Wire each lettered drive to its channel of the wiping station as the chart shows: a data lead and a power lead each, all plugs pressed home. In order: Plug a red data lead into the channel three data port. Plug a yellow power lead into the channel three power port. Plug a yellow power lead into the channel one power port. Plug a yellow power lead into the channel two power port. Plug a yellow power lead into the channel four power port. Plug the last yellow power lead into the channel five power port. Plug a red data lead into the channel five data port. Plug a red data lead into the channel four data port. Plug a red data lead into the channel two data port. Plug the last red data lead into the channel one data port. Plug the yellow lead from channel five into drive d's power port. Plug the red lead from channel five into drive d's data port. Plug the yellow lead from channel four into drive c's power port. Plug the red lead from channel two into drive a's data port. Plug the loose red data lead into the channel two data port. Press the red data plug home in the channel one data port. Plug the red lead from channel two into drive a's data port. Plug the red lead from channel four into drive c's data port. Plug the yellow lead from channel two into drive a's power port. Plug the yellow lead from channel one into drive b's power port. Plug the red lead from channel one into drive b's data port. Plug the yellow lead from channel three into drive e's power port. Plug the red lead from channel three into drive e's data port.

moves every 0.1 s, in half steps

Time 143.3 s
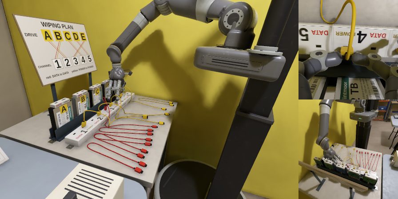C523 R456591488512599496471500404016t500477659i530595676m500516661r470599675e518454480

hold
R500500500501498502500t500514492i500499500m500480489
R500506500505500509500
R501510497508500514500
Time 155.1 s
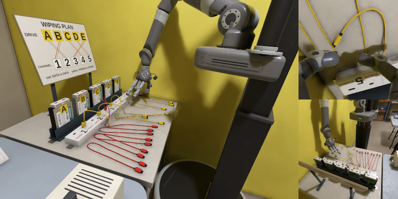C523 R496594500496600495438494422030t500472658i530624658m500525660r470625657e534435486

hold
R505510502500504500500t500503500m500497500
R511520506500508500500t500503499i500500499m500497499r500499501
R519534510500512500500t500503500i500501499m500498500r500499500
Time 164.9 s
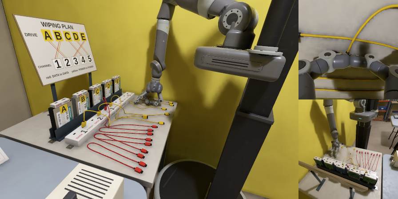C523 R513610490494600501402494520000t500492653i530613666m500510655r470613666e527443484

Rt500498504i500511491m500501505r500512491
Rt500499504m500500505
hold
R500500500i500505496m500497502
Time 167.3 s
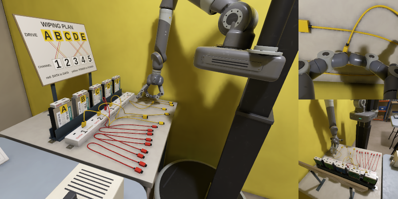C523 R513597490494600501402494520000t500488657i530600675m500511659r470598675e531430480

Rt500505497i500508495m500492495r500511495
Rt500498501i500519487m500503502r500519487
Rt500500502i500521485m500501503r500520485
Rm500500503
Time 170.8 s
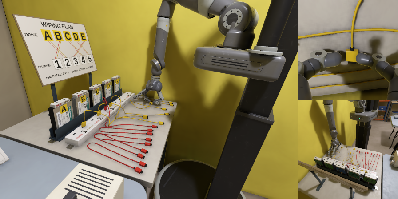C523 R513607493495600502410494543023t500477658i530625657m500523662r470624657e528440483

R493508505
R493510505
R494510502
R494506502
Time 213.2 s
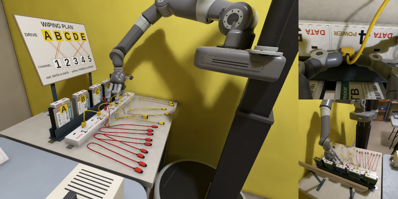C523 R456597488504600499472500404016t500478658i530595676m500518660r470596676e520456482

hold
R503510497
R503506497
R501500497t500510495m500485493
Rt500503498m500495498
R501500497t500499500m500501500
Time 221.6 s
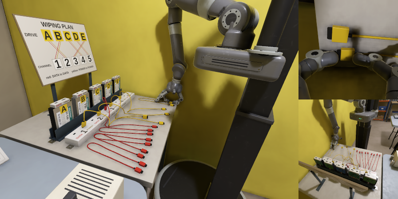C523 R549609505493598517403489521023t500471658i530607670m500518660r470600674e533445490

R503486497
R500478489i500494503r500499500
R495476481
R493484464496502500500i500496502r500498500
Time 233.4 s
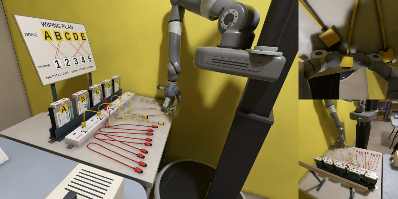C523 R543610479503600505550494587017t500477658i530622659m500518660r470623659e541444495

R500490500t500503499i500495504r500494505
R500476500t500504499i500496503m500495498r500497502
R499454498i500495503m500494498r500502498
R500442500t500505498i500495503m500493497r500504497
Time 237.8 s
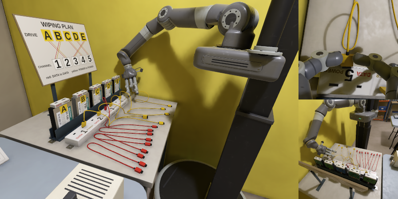C523 R483596510539589476487479403016t500478659i530595677m500517661r470595677e525474490

R499536498500498494500
R486516503504504505500
R483496505510508513500
R483484507512510519500
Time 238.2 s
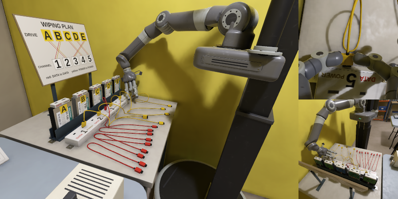C523 R481600510537590477485481403016t500479659i530595677m500518661r470595677e524476489

R483484507511512522500
R483486505511514523500
R484486504514514525500
R487482505512510521500
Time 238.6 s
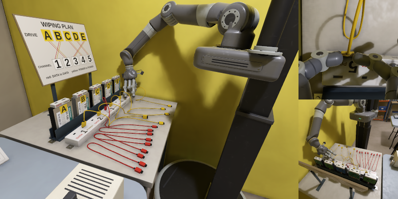C523 R477597511519597484478488403016t500479659i530595677m500517661r470595677e531464494

R486480503508508516500
R483480507506506510500
R479480512508504503500
R467484521510502498500
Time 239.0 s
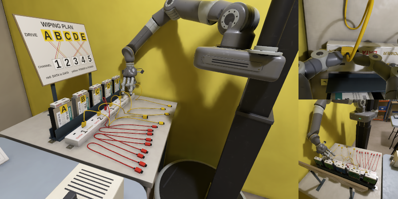C523 R473593513511599489474492404016t500479659i530595677m500517661r470595677e533457494

R458492525512502498500
R465496520510504498500
R477496513506502500500
R492498507504500500500
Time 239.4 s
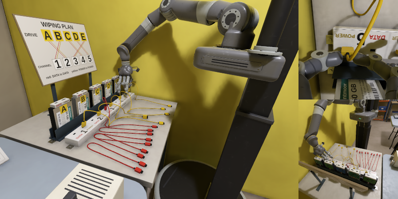C523 R466591518512599496472499404016t500479659i530595677m500518661r470595677e527460490

hold
R500500500
hold
R500500500501500502500e507500506
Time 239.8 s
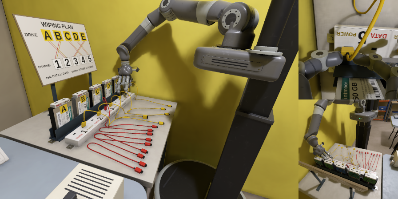C523 R465591518512599497472500404016t500479659i530595677m500518661r470595677e527459490

R502506499507500512500
R503512497511502522500
R500508496507502517500
R499506498
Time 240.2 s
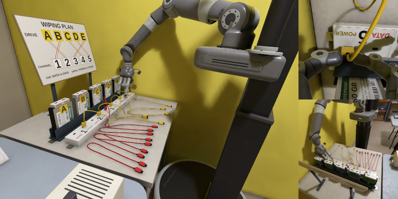C523 R466593518502600502471502404016t500479659i530595677m500518661r470595677e531455492

hold
R500502500
hold
hold
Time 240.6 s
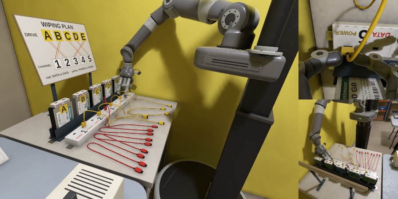C523 R465594518501600502471502404016t500479659i530595677m500518661r470595677e531455492

R498502501
R498502501
R497504499
R497504499
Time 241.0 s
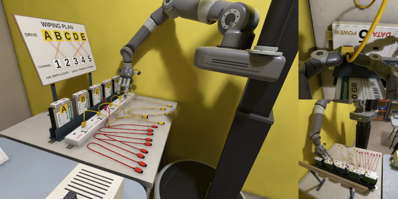C523 R465594518501600502471502404016t500479659i530595677m500517661r470595677e531456492

R498506501
R498508501
R498510501
R501512497
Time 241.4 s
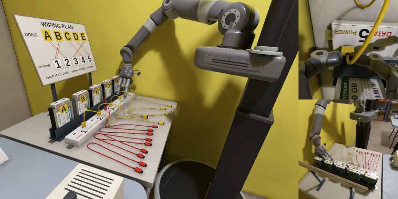C523 R464595518501600502471502404016t500479659i530595677m500518661r470595677e530457492

R503514497t500513492i500500499m500481490
R503518497
R503520497
R505520496
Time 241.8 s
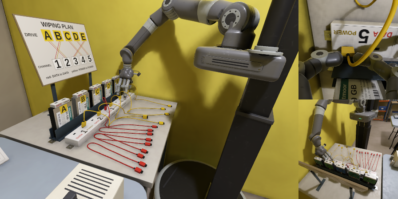C523 R464596518500600502471502404016t500479658i530595676m500518661r470595677e530458492

R506520498
hold
hold
hold
R502506499
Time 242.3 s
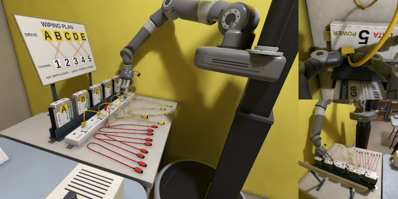C523 R464597518500600502471502404016t500479657i530595676m500519660r470595677e530458492

R500500500t500509495m500484492
R500500500t500503499m500494498
Rt500499500m500501500
Rt500498500m500502500
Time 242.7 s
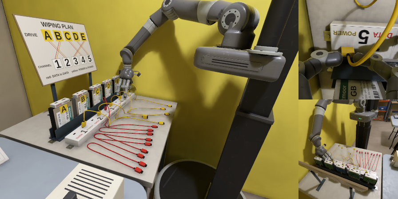C523 R464597518501600502471502404016t500479658i530595676m500518661r470595677e530458492

Rt500496500m500504500
Rt500497500m500504500
Ri500513493r500514493
Ri500520489r500519490
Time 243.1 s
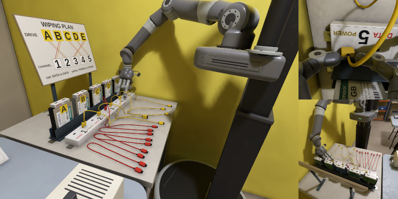C523 R465597518501600502471502404023t500476658i530602672m500522661r470602673e530458492

Rr500516490
Ri500514491r500512492
Ri500511491r500510492
Ri500508493r500510492
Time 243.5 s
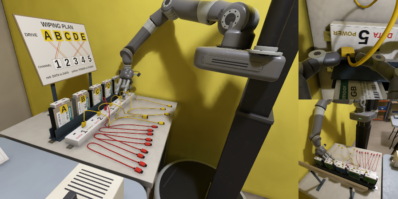C523 R465597518501600502471502404024t500475658i530620661m500523661r470619662e530458492

Rm500500499r500507494
R500498500t500497500i500503498m500503499
R500488500r500502498
R502476499
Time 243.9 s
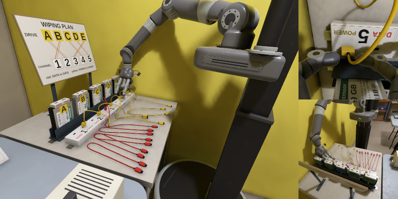C523 R465595518501600502471502404028t500473658i530625657m500525660r470624657e530457492

R504456499
R507442497
R518436485500510500500
R526442466498522501500t500504500m500496500
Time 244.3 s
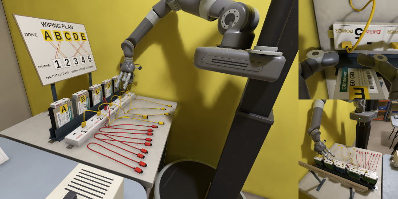C523 R467582515500600502466502406030t500472658i530624657m500525660r470624657e533446491

R531464441497542499500t500503499m500497499r500499501
R533488420497560499500t500507498i500497502m500492497r500495504
R532500412498566501500t500501500i500500499m500499500r500501500
R533498410498568501500t500504499i500497502m500493498r500497502
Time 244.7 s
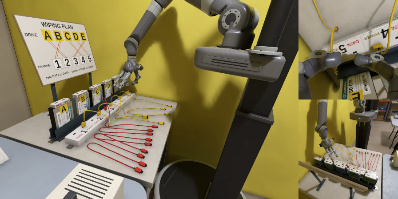C523 R475579497500600501428500431020t500477657i530622658m500520658r470622659e533433483

R533498410498570501500t500500501i500503498m500501502r500503498
R533498408498570501500t500502499i500500501m500496499r500500501
R533500408498568501500t500499501i500502499m500503502r500502498
R533500410498568501500
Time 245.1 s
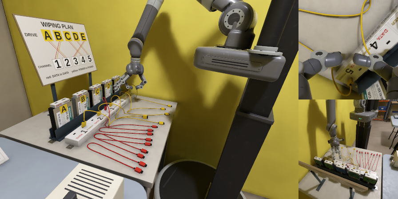C523 R482579477499600500402499478018t500478657i530624658m500519659r470623658e527423469

R534504412498568501500
R535508409498568501500
R535512407499568503500i500502498
R533518408501568502500
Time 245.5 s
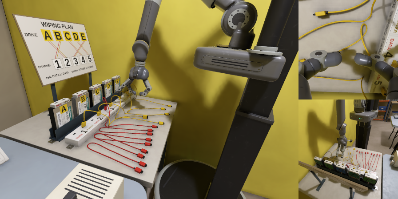C523 R490581457497600501405497531020t500477658i530623659m500521660r470624657e520418452

R533522410500568500500
R533526410500568500500
R533528410501568502500
R533528410503568501500i500503497
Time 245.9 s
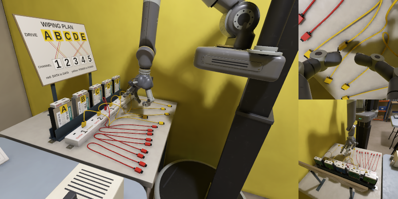C523 R497587436497600503435496576020t500477658i530623659m500521660r470624657e512420432

R533528410503568501500
R533526410503566501500
R533526414500564500500
R529524420500560500500
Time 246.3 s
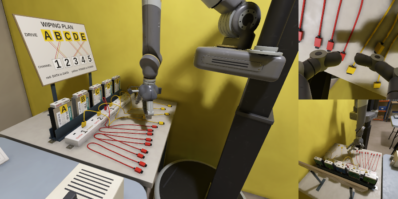C523 R504592419499600505475495597020t500477658i530622659m500521660r470624657e507425414

R522518440502544499500
R511512463503526501500
R506506483500512500500
hold
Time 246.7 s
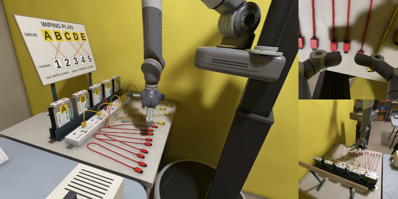C523 R507596410500600507499493600020t500477658i530622659m500521660r470624657e506428405

hold
R498506501
R494516502498498501500
R491530504498496501500
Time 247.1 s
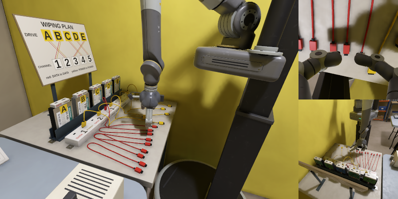C523 R506598410500600506498494600020t500477658i530622659m500521660r470624657e505429407

R489540504500494500500
R486544503500494500500
R489544504500496500500
R497534503
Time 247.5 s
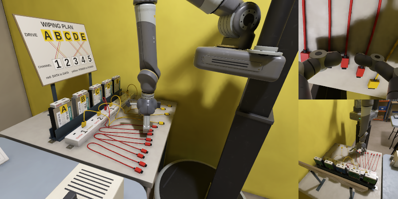C523 R504608411500600506495494600020t500477658i530622659m500521660r470624657e500439408

R504522500
R513512499501498502500
R516504498
R516500498
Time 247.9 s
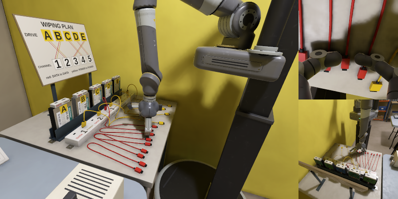C523 R506610411500600506494494600020t500477658i530622659m500521660r470624657e498442410

R513500499
hold
R503502501
hold
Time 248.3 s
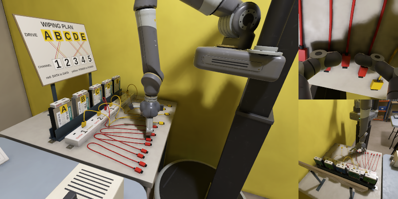C523 R507610411500600506494494600020t500477658i530622659m500521660r470624657e498443411

hold
R499500498500510500500t500499501
R499500498500518500500t500504501i500502498m500496500
Rt500505500m500495500
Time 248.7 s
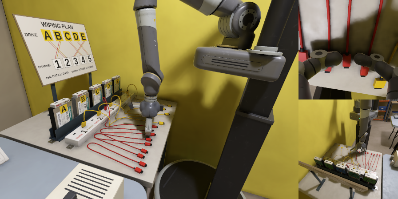C523 R507610411500600506502494600017t500478658i530622659m500519660r470624657e498443411

Rm500495500
Rt500504500m500495500
Rt500503500i500503497m500495500
Rt500504500m500495500
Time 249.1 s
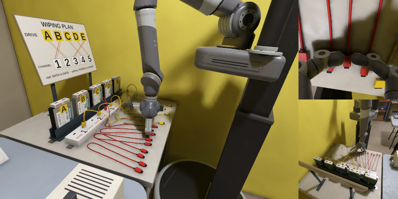C523 R507610411500600506502494600009t500482658i530621660m500514661r470624657e498442411

Rt500502498i500502498m500494497r500498502
Rt500503498i500501499m500494497r500496504
R500500500i500499500r500495504
R499490498r500494505
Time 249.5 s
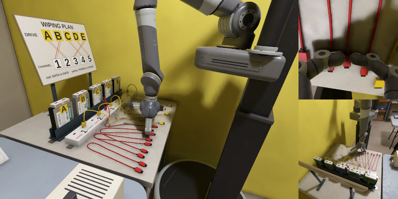C523 R507610411500600506502494600008t500482658i530619662m500513660r470621660e498442411

R499476498t500504498i500501499m500494497r500495504
R500454500i500502498m500493497r500495504
R501442502t500505497i500502498m500492496r500495504
R500450500
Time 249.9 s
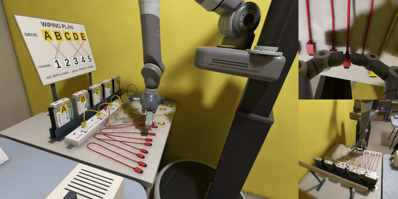C523 R507599410500600506502494600007t500482658i530613666m500513660r470614665e503433409

R500468500t500506497i500503498m500490495r500496503
R500484500
Rt500507496i500503498m500489494r500497502
hold
Rt500508495i500499501m500487493r500497501
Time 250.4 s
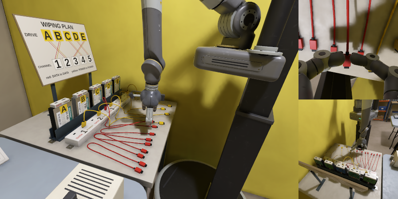C523 R507596410500600506502494600007t500482658i530616665m500513660r470610668e505428408

R499498503t500509495i500498501r500497502
R498492507500492500500m500486492r500496502
R494484513500478500500t500510494i500499501m500485491r500495503
R490468523500460500500
